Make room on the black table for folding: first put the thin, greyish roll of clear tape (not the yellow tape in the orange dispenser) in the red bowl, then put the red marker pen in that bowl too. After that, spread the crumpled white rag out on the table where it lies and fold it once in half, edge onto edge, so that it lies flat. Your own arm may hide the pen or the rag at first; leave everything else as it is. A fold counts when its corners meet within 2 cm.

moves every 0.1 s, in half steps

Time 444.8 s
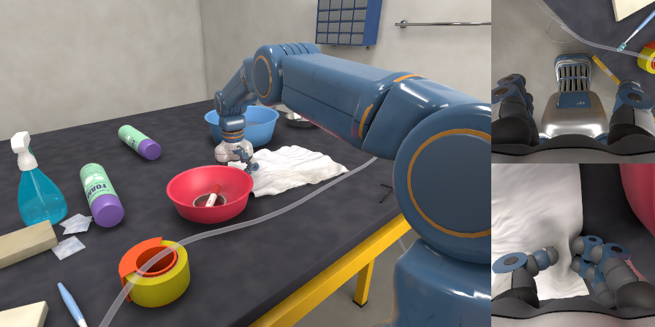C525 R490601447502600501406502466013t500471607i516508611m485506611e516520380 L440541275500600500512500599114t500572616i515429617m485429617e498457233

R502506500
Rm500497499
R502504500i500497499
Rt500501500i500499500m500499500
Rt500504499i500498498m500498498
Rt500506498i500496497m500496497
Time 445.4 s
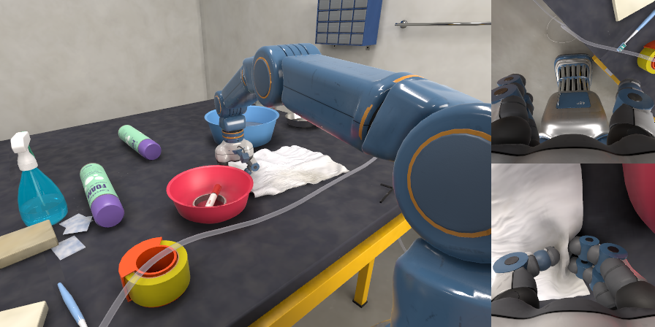C525 R490602447503600501406503467008t500473607i516504610m485503609e516520380 L440541275500600500512500599114t500572616i515429617m485429617e498457233

hold
hold
Rt500504499i500497498m500497498
R500500498
hold
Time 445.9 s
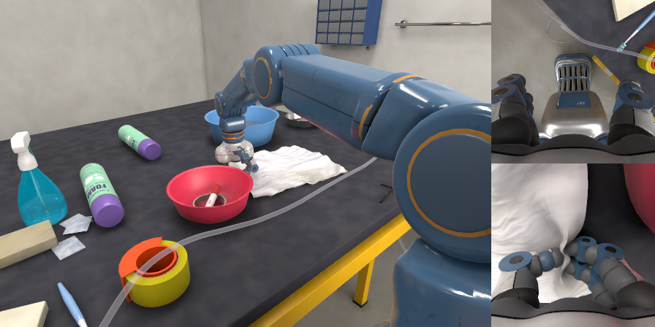C525 R490602447503600501406503466000t500478605i516500607m485499606e516520380 L440541275500600500512500599114t500572616i515429617m485429617e498457233

Rt500502500
hold
hold
R511480506500500502500t500502500
R520460513i500499499
R531448520501502504500
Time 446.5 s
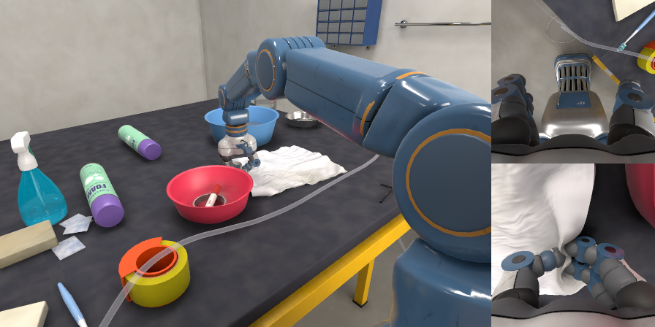C525 R493596449501600501406502467000t500480606i516500606m485499606e518517380 L440541275500600500512500599114t500572616i515429617m485429617e498457233

R538446523503502504500
R546450526503500504500
R549456529505500503500
R551462533507502503500
R554466535508502503500
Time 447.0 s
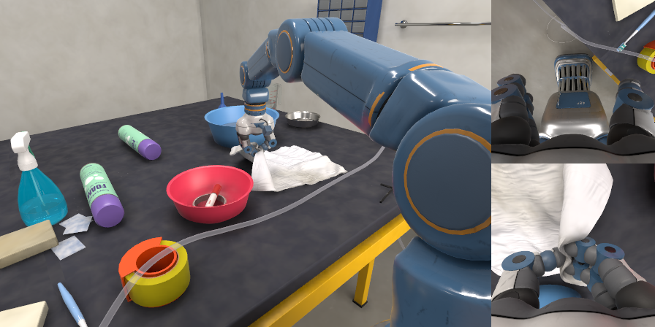C525 R506584457498600505405500468000t500480606i516500606m485499606e526511381 L440541275500600500512500599114t500572616i515429617m485429617e498457233

R558472534510502503500
R559480534510502503500
R560490536511500504500
R560498540513500504500
R562506537515502504500
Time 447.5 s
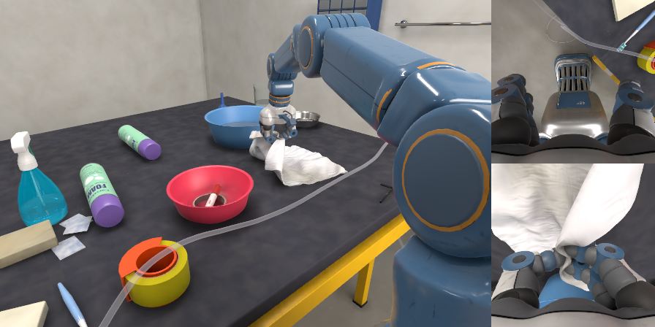C525 R522581467495599516405500469000t500480606i516500606m485499606e535510383 L440541275500600500512500599114t500572616i515429617m485429617e498457233

R562510537515502504500
R560512536515502506500
R558518536515502506500
R553518531515502504500
R542518524513502504500
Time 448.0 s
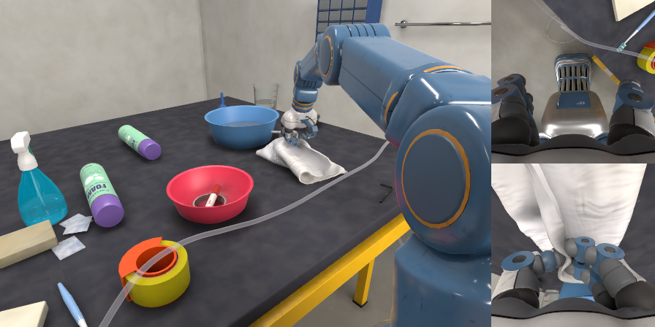C525 R536585475491596528404500470000t500480606i516499606m485499606e544514385 L440541275500600500512500599114t500572616i515429617m485429617e498457233

R522508515508500503500
R507502505
hold
hold
hold
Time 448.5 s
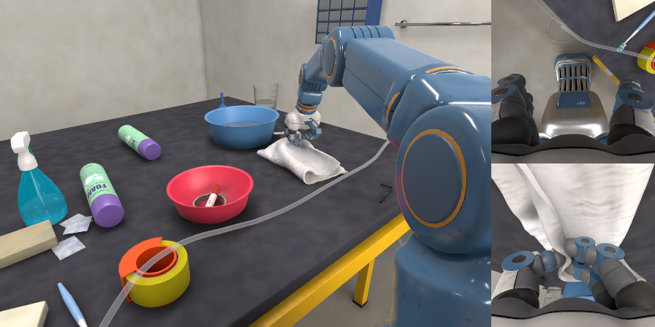C525 R539586477490594531404500470000t500480606i516499606m485499606e546514385 L440541275500600500512500599114t500572616i515429617m485429617e498457233

hold
hold
hold
R502500500
hold
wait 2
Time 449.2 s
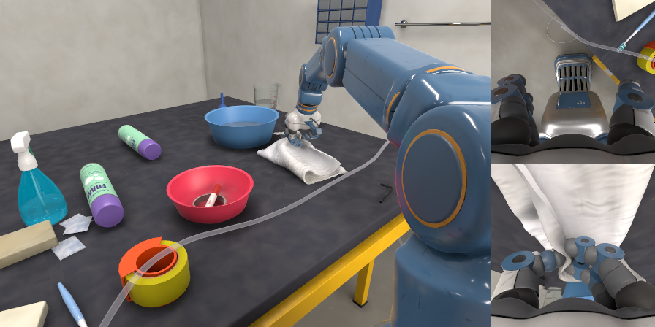C525 R539586477490594531404500470000t500480606i516499606m485499606e546514385 L440541275500600500512500599114t500572616i515429617m485429617e498457233

R508508501
R516518502502500500500
R521522503
R519518503502500502500
R510510501
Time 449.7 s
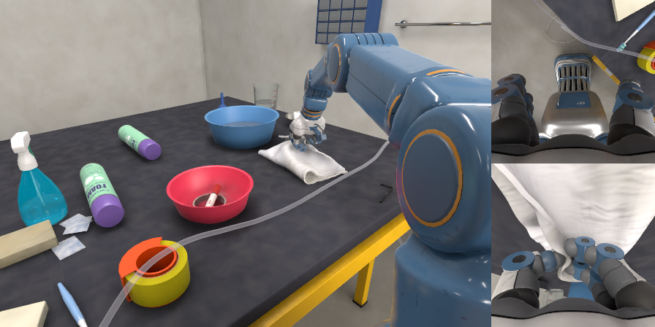C525 R543591477490594533404500470000t500480606i516499606m485499606e548517386 L440541275500600500512500599114t500572616i515429617m485429617e498457233

R504502499
hold
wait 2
Rt500496503i500508505m500508505
Rt500482509i500530512m500530512
Rt500469510i500549512m500549511
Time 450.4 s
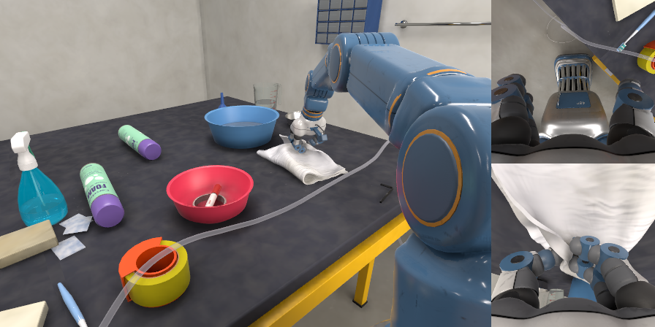C525 R543591477490594533404500470006t500476608i516505610m485505610e549517386 L440541275500600500512500599114t500572616i515429617m485429617e498457233

Rt500471507
Rt500477503i499533502m500532502
Ri499520499m500521499
Rt500494500
Ri500506499m500507499
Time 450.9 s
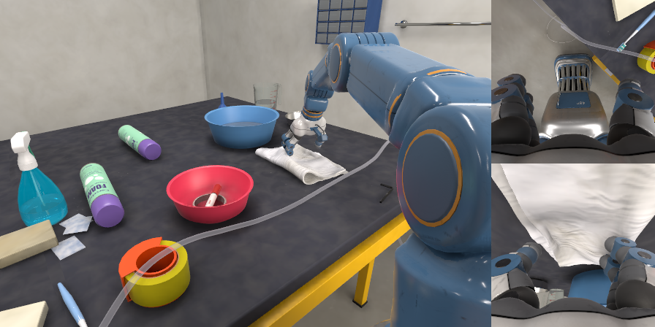C525 R543591477490594533404500470082t500446616i515551618m485551618e549517386 L440541275500600500512500599114t500572616i515429617m485429617e498457233

hold
hold
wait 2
R504488501
R507470503502500500500
R507454503504500501500
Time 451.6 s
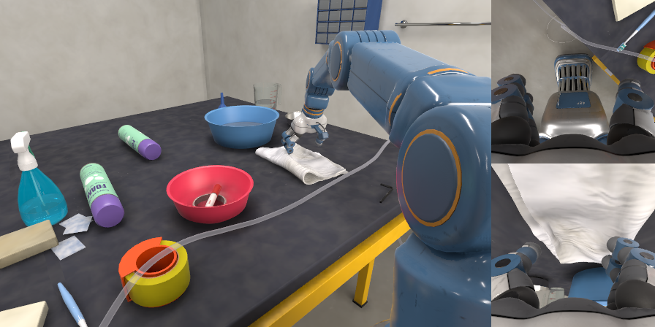C525 R544589478490594533404500470084t500446616i515553618m485553617e549515385 L440541275500600500512500599114t500572616i515429617m485429617e498457233

R506444501
R509442493496498499500
R515450478491496495500
R519466461485494492500
R521480448480494491500
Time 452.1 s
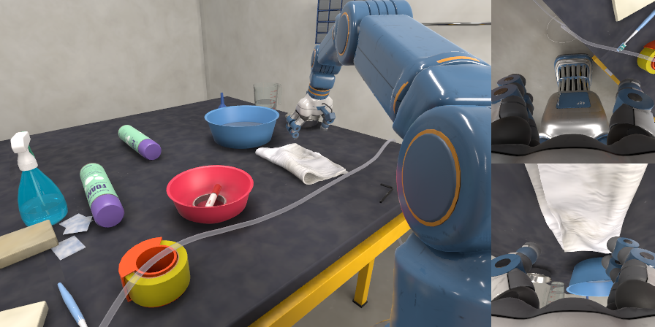C525 R547575475491595530405501469084t500446616i515553618m485553617e550504383 L440541275500600500512500599114t500572616i515429617m485429617e498457233

R522490444478492491500
R524494442478492491500
R524494442478492491500
R522492442478492491500
R519494451481492493500
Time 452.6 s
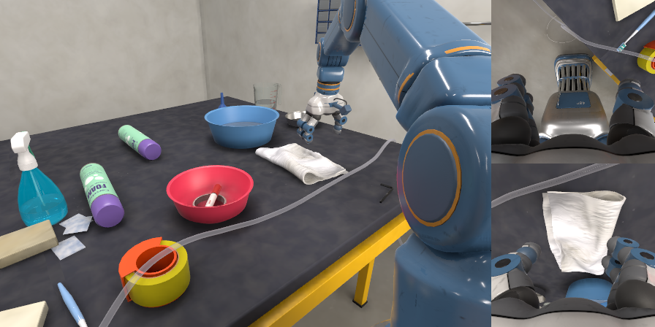C525 R554572458498600509408502461084t500446616i515553618m485553617e551495379 L440541275500600500512500599114t500572616i515429617m485429617e498457233

R516494459485494494500
R510496474489496496500
hold
hold
hold
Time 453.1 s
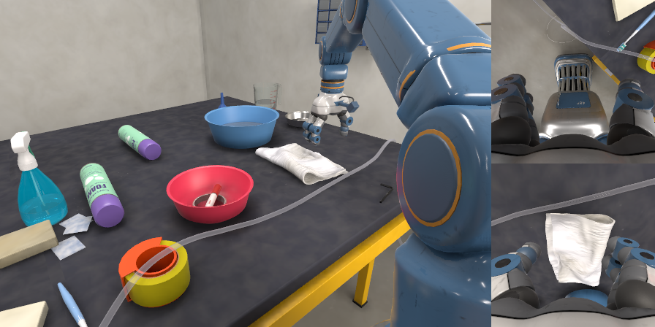C525 R556572452502600501410502457084t500446616i515553618m485553617e551493378 L440541275500600500512500599114t500572616i515429617m485429617e498457233

hold
R517510518503502495500
R531520536508502489500
R542530551510502482500
R544534552510502482500
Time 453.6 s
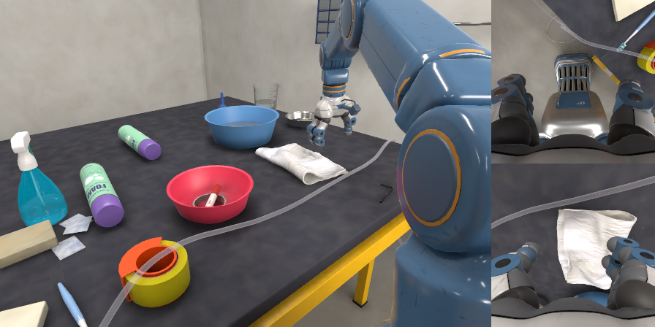C525 R561576459509599505410510459084t500446616i515553618m485553617e551501382 L440541275500600500512500599114t500572616i515429617m485429617e498457233

R532542538508502487500
R519546521507502493500
R507546509
R503544504502500498500
R500544502
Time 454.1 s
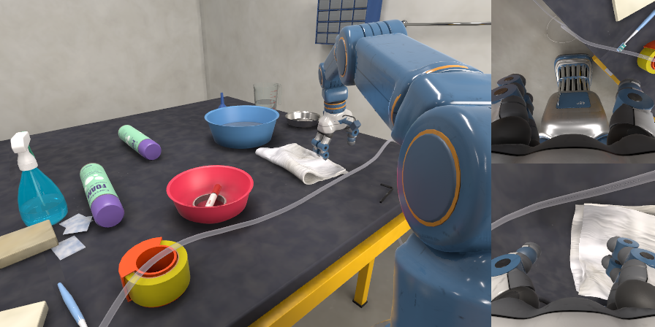C525 R566588464516598509410518460084t500446616i515553618m485553617e551514385 L440541275500600500512500599114t500572616i515429617m485429617e498457233

R500544500502500500500
R504538501504500501500
R508530503504500499500
R515516506504500499500
R517498508506500499500
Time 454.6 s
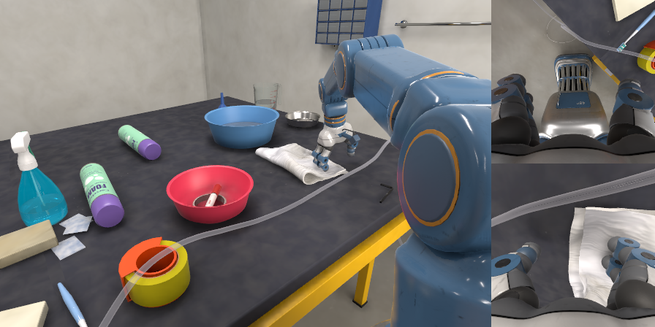C525 R567596465516598512410519461084t500446616i515553617m485553617e552519386 L440541275500600500512500599114t500572616i515429617m485429617e498457233

R515476506
R507452503
R500436502500500500500
R498434498498500500500
R488436490494500503500
